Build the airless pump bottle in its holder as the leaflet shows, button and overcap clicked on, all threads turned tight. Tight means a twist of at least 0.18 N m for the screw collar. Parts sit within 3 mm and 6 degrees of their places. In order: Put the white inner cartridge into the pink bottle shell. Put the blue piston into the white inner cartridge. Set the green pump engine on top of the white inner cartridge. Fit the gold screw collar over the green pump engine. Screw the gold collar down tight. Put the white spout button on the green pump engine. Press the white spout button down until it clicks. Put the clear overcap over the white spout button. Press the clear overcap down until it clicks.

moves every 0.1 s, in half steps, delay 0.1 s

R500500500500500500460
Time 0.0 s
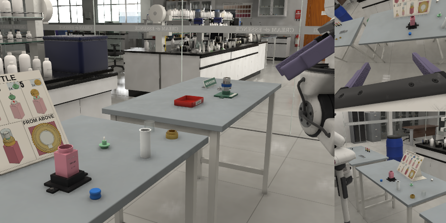C515 R543521384421560514524509597110e603573357

R491500504500500498460e506496499
R476502509502500498460e514488501
R456504517503502496500e521482498
R437506528505502495472e505474495
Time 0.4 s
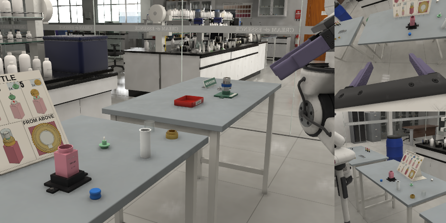C515 R539522385422561515524507597087e604572357

R421508537508502493500e481468492
R411510547508504491500e459468489
R409512554506504493500
R412514561504504493500
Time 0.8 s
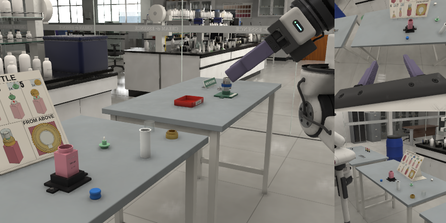C515 R523524393426564520527501596066e601566355

R415518566504502493500e431470496
R418520571504502493500e431468500
R423522574503504495500e430474504
R428522579503504495500e425476507
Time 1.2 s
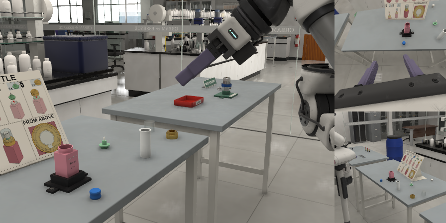C515 R505528407430568523529497596066e587559354

R434524582501504496500e426474511
R437526585501504496500e430476512
R443528588501504496500e429476516
R448532591e426476523
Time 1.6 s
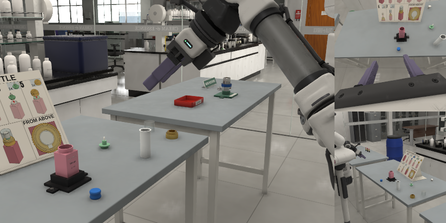C515 R492533424434570526532495595066e572553356

R454530595500504498500e427476526
R460534594498506498500e431476528
R463534597498506498500
R469536598500506500500
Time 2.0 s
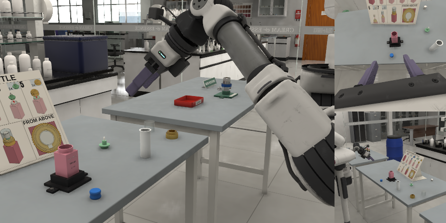C515 R482540443436572527534495594066e557548361

R475538599500506500500
R481540600498506500500
R487540601498506502500e435482546
R493540601500508502500e438486550
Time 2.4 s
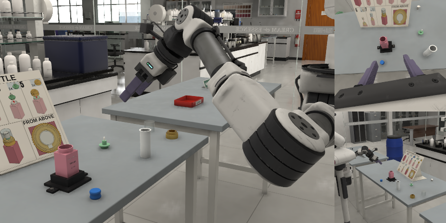C515 R478547461438573529538496592066e541545369

R499542600500508502500e440490553
R503542601500508502500e439494557
R508544600500510502500e442496561
R514546599500510502500
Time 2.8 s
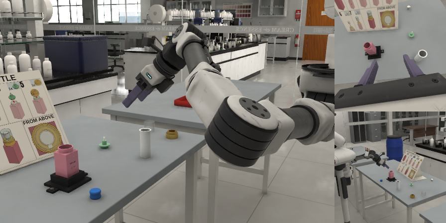C515 R477557485439572532544497590066e528543380

R520546592499510504500
R523542586499510504500
R523538574499510504500
R521534564500510502500
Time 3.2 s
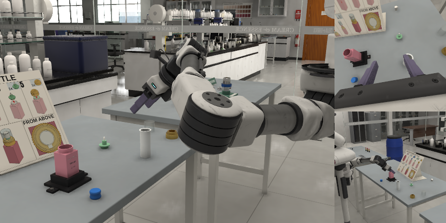C515 R481565502440572535549499587066e517543393

R519526547500508502500
R513518533
R508510518500502500500
R503504507
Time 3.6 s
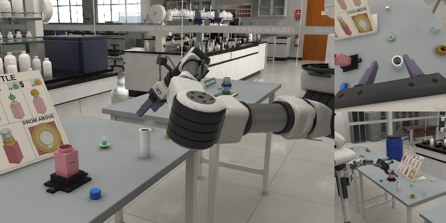C515 R485571513440571538554500584066e512544402

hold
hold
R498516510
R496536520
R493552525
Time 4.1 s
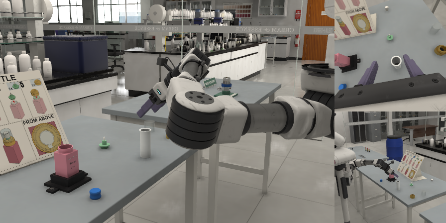C515 R485573514441571538554500584066e512545403

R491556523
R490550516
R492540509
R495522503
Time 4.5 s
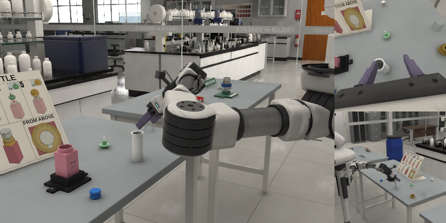C515 R483583518441571538554500584066e509550407

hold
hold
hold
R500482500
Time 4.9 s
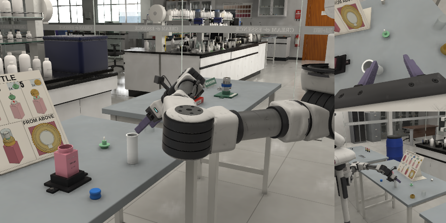C515 R483586519441571538554500584066e509552407

R501468496
R497464483500496500500
R495468466500492500500
R489468445500490500500
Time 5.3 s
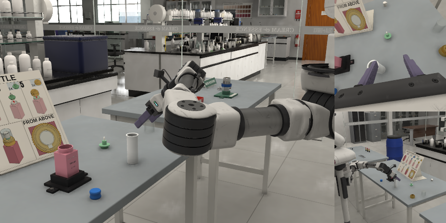C515 R482581517440571537553500585066e510549406

R488468432500490500500e530482443
R490474439500492500500
R494482460
R496490481500498500500
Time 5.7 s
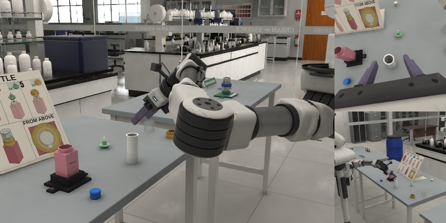C515 R480575504438571533547500588066e515546397

hold
hold
hold
R489514506
R477530512
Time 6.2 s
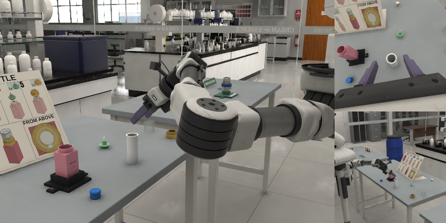C515 R480574503438571533547500588066e516546395

R472544515
R475548513
R480544510
R487534505
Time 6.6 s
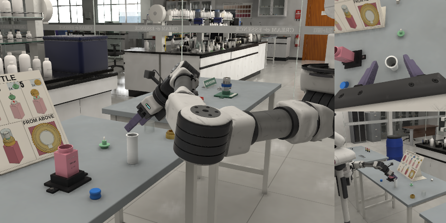C515 R475582506438571533547500588066e515550397

R495518503
hold
hold
R500500500500500502464
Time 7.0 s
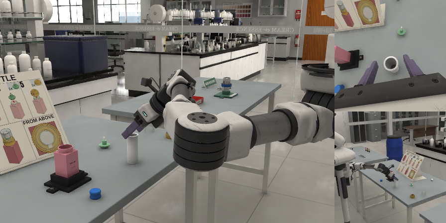C515 R473586506438571533547500588066e514553397

hold
R500502500500500500500
hold
hold
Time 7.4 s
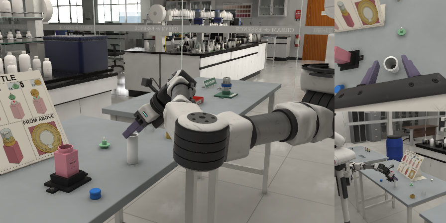C515 R473586506437571533547500588058e514553397

hold
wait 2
R500496498
R498484498500498500490
R496470491500494500500
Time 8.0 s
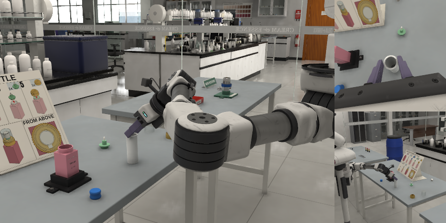C515 R473586506438571533547500588037e514553397

R483460474500488500500
R467456454500480498500
R454448437500476498500
R448438428500476500500
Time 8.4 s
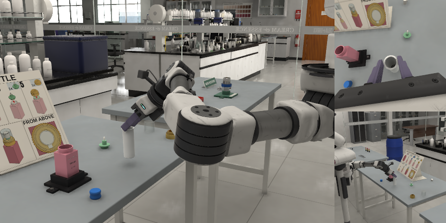C515 R471580503436571529541500591037e515549396

R448428428500478500500
R449424432500480500500
R455428442500484502500e517458485
R461438451500488502500
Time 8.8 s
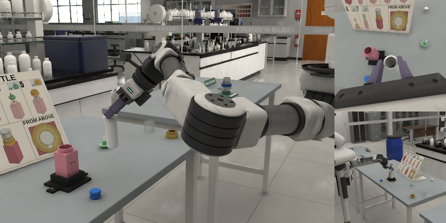C515 R459565487432571517524500597037e519542391

R472458466500492502500
R482478478500494500500
R492492490
hold
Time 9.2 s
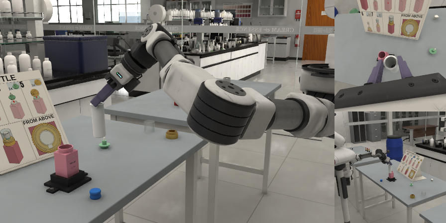C515 R453556479431571512517500598037e521537389

R500500500
hold
R496500499
R481500494
R462500486500500502500
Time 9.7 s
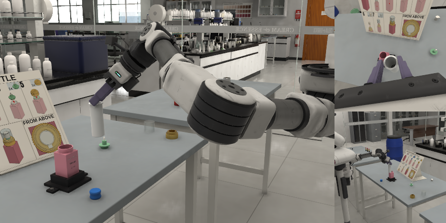C515 R452555478431571512517500599037e522537389

R449500479
R442500474502500502500
R440504473502500502500
R442508476501500504500
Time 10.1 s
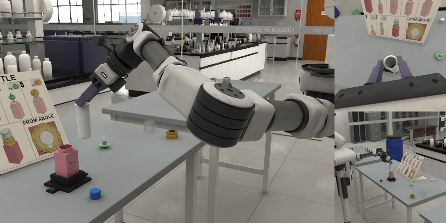C515 R443555474430570512517500599037e521539389

R455514482
R472520488
R487522493
R496522497500500502500
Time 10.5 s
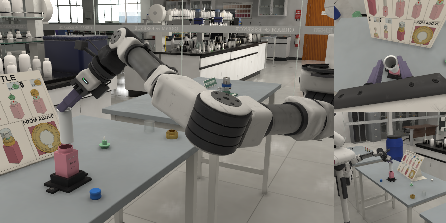C515 R434558470429569512517500599037e520542389

R500526500
R500532500e503510495
R500536500
R498546500
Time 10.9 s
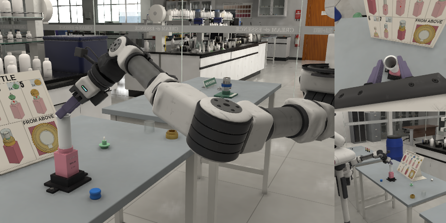C515 R433562470427567513517500598037e521545388

R496540499
hold
hold
hold
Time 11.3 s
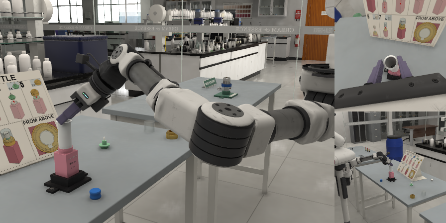C515 R433565470427567513517500598037e521546388

R498510500
R498502500499498496511
R498500502
R498500500
hold
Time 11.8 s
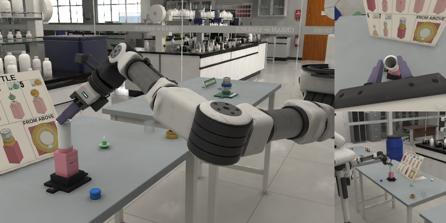C515 R433566470428568512517500599038e521546388

hold
hold
R500498502
R497492504
R493488505
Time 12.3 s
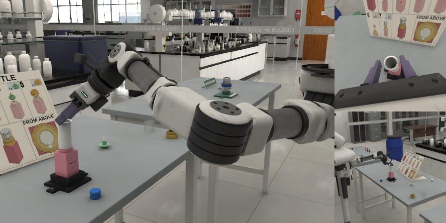C515 R433565470428568512517500599048e521546388

R493486505
R493490505
hold
hold
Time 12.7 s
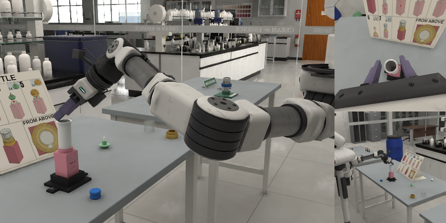C515 R431563471428568512517500599048e520544390

hold
R500500500500500500478
hold
hold
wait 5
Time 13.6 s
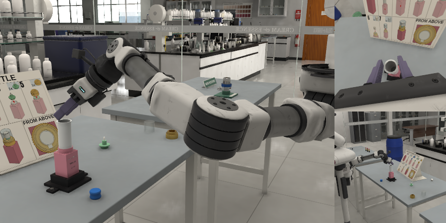C515 R431563471428568512517500599031e520544390

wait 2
R500504500
R500514500
R500528500
R498538498
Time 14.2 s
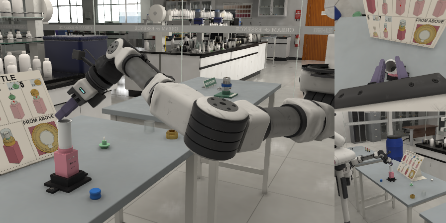C515 R431564471428568512517500599026e520545390

R498550498
R496564497
R496572497
R496570497
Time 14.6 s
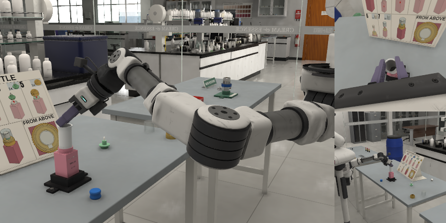C515 R431568471427567513517500599026e520549389

R496568497
R496568497
R496564497e500520502
R496558497e500516502
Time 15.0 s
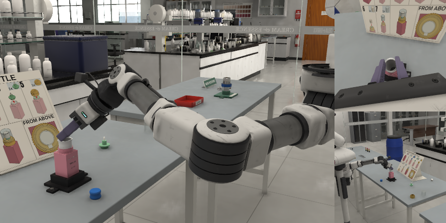C515 R431578471426566513517499599026e521554388

R496546497
hold
R498534498
hold
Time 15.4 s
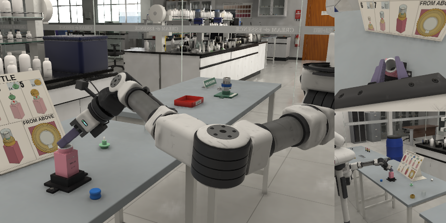C515 R431582471426566514517499599026e521556388

hold
R500516498
R505498497496500491528
R507482495
R514468493
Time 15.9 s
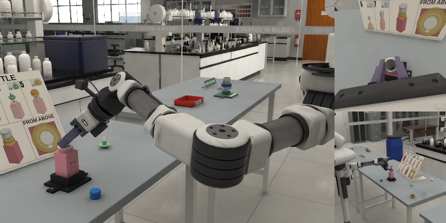C515 R432582471427567513517499599026e521555388

R528478485498498500500
R542502476498496500500
R557524463500494498500
R567536453500494498500
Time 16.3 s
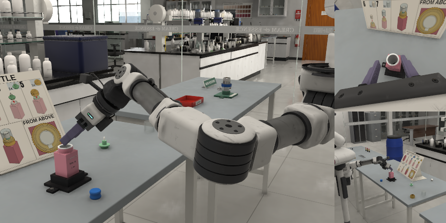C515 R437579468428568511516500599054e524553385

R573546446498492498500
R573548444498492498500e560522449
R566544446498490498500e556516455
R555536452500490498500
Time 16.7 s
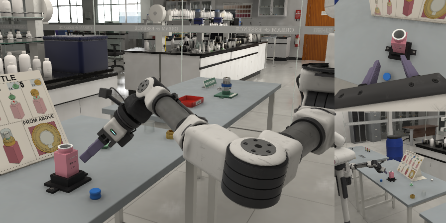C515 R452587458428569508511500599054e535558374

R538528465501492496500
R523520476500494498500
R511512488
hold
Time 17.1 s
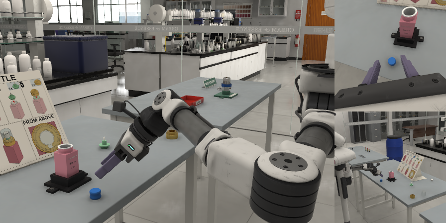C515 R461592450429570504505500600054e543561368

R500500500
hold
R498502500
R489514502
R481528504
R474542505
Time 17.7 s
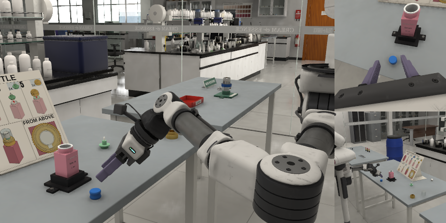C515 R460594450429570503505500600054e543562368

R474550505
R481544502
R489532502
R496518501
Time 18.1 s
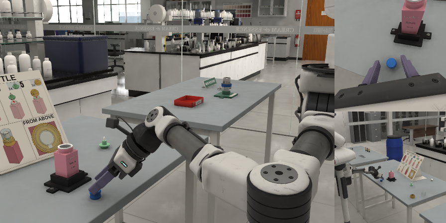C515 R456603451429570503505500600054e542567370

hold
hold
hold
R500500500500500500471
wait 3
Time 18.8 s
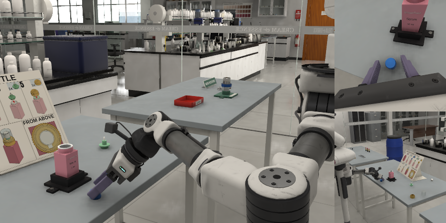C515 R455605451429570504505500600054e541568371

hold
hold
hold
hold
R500490500500500500496
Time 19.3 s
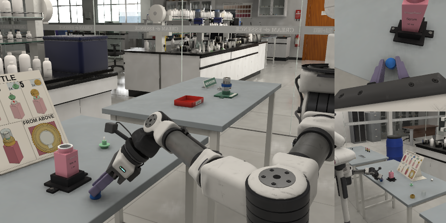C515 R455605451429570504505500600027e541568371

R500472502
R491450514500504498500
R479434532500506498500
R468424546500510500500
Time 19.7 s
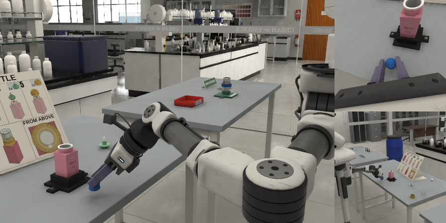C515 R454598453429571505506500600027e540565371

R462418553500510500500
R463418549500510500500
R467424542500510502500
R473438529500508502500
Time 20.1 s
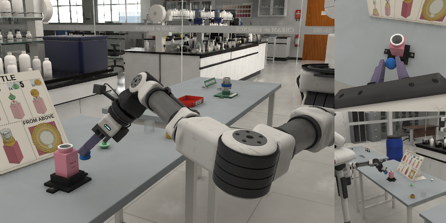C515 R446582463430571509513500599027e530555378

R482456519
R490474510502504500500
hold
hold
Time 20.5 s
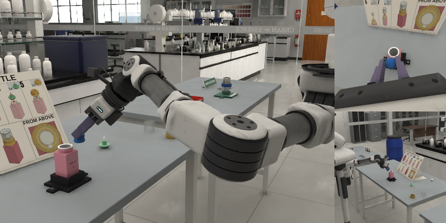C515 R443574466430570512517500599027e526550382

hold
R484500507
R468500514
R457504522
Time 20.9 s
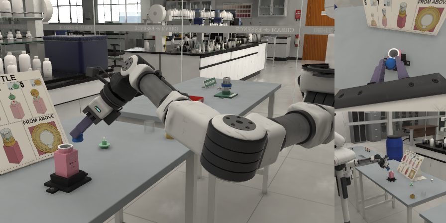C515 R440574467430570512517500599027e526550382

R457508522
R466514515
R480520508
R491522504
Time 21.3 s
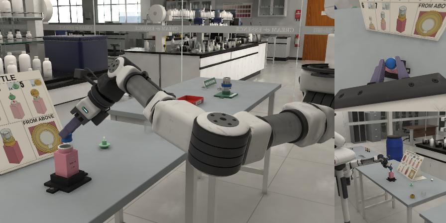C515 R433576470430571512517500599027e521551388

R498518502
R500516500
R500516500
hold
